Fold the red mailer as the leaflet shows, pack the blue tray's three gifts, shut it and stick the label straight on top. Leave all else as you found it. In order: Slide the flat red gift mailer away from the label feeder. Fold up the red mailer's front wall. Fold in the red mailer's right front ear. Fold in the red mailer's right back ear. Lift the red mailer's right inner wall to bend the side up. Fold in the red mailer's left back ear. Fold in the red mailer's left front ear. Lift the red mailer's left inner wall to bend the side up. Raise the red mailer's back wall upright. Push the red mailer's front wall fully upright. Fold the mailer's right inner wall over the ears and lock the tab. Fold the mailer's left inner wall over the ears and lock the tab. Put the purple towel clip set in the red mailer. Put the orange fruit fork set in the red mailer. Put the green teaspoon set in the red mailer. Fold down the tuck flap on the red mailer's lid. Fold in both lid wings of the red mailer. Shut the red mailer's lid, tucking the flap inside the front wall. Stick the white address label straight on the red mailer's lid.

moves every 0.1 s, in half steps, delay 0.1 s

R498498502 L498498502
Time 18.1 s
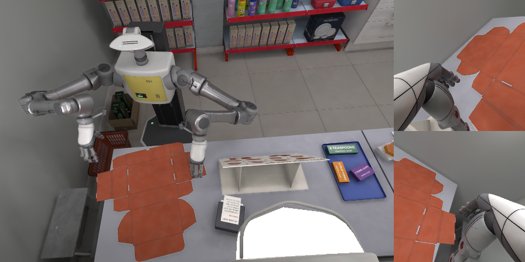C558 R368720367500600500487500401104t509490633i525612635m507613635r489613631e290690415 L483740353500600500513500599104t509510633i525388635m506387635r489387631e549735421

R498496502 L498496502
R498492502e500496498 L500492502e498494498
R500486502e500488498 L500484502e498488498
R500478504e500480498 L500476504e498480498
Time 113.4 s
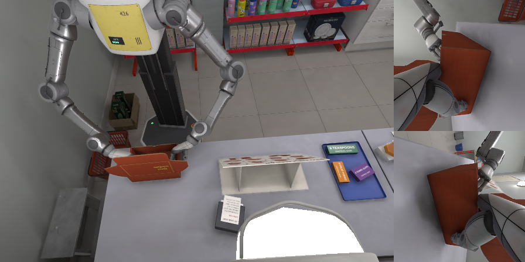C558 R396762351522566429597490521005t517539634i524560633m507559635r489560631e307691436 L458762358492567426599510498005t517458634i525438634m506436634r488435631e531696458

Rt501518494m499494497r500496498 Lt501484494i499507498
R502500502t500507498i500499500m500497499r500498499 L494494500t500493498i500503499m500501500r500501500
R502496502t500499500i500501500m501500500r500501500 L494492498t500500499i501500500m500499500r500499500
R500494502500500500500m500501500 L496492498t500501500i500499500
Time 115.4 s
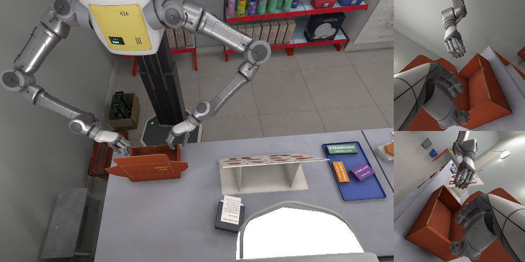C558 R390737372526590466595469492039t514523634i525579635m507579635r489579631e286663429 L460737379481590462592531526040t514477634i525421635m506421635r488421631e555662448

L501492516507496508500
hold
hold
L500500500
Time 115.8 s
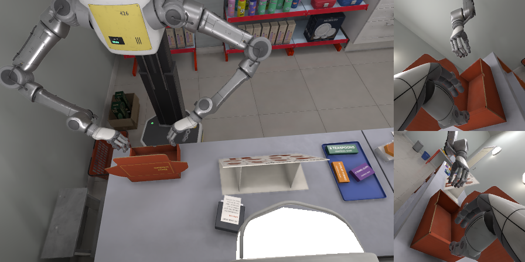C558 R389735375529591471593466486039t514523634i525578635m507579635r489579631e283663432 L460735382477591466589534531040t514477634i525421635m506421635r488421631e556662453

hold
R498498504
R494498506 L498498506
hold
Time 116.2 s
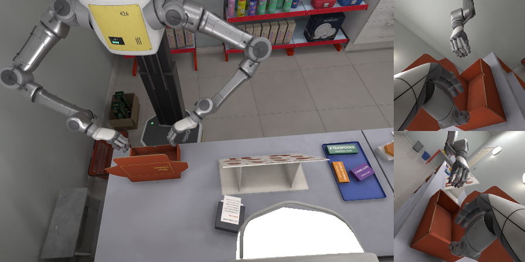C558 R389735375529591471593466486039t514523634i525578635m507579635r489579631e283663432 L460735382477591466589534531040t514477634i525421635m506421635r488421631e556662453

R496498502
R498498502
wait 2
R498498502 B500503500
B499511499
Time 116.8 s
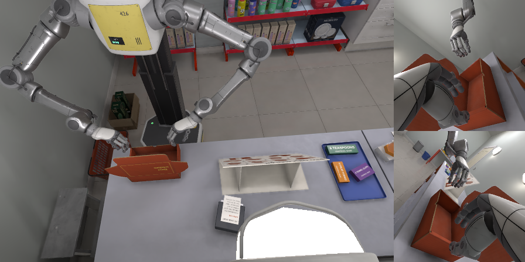C558 R389735375529591471593466486039t514523634i525578635m507579635r489579631e282663433 L460735382477591466589534531040t514477634i525421635m506421635r488421631e556662454

B499521498
B498531497
B497540497
B497548497
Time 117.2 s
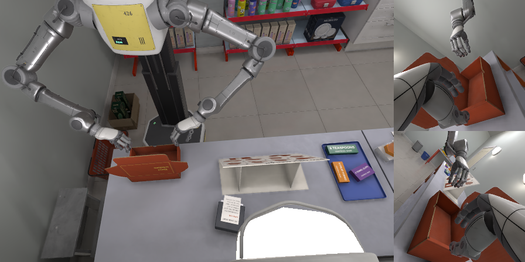C558 R395735375529591470593466486039t514523634i525578635m507579635r489579631e290662433 L466735381477591466589533530040t514477634i525421635m506421635r488421631e564662452

B497555496
L502500502 B496560495
B496563495
B496566495
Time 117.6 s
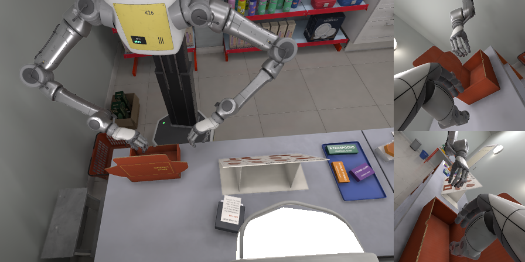C558 R416735373528591470593466485039t514523634i525578635m507579635r489579631e311662433 L488735379477591466589534529040t514477634i525421635m506421635r488421631e585662449

B496567495
B496567495
B496564495
B496560496
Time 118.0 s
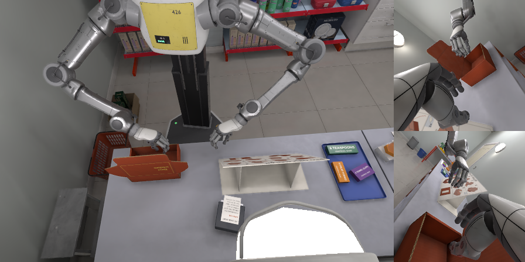C558 R443735371528591470593466483039t514523634i525578635m507579635r489579631e338662432 L515735376476591467590534528040t514477634i525421635m506421635r488421631e613662445

B496555496
B497548496
B498540497
B498532498
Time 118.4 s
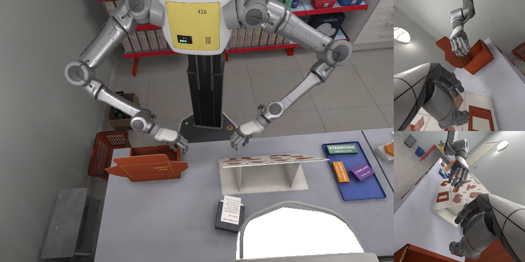C558 R465735369527591469593466482039t514523634i525578635m507579635r489579631e361662432 L537735373475591467590534527040t514477634i525421635m506421635r488421631e635662440

B499522498
B499512499
hold
hold
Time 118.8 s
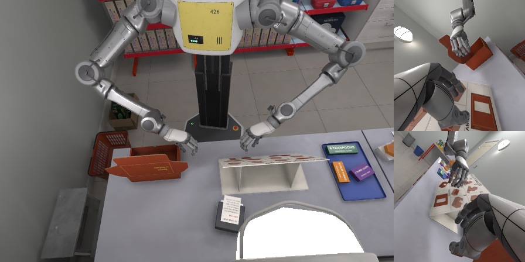C558 R474735368527591469592466482039t514523634i525578635m507579635r489579631e370662431 L546735372475591467590534526040t514477634i525421635m506421635r488421631e645662438

hold
hold
hold
hold
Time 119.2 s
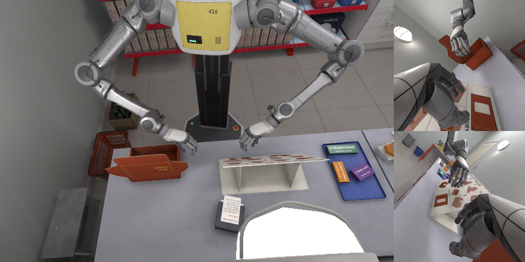C558 R474735369528591469592466482039t514523634i525578635m507579635r489579631e371662431 L545735372475591467590534526040t514477634i525421635m506421635r488421631e645662439

hold
hold
hold
R498498502
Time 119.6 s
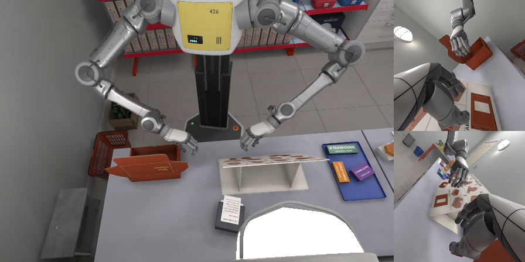C558 R474735368527591469592466482039t514523634i525578635m507579635r489579631e371662431 L546735372475591467590534526040t514477634i525421635m506421635r488421631e645662439

hold
Re498502496 L500498502e503500494
Re495504495 L500496502e505502491
Re495504493 Le507502489
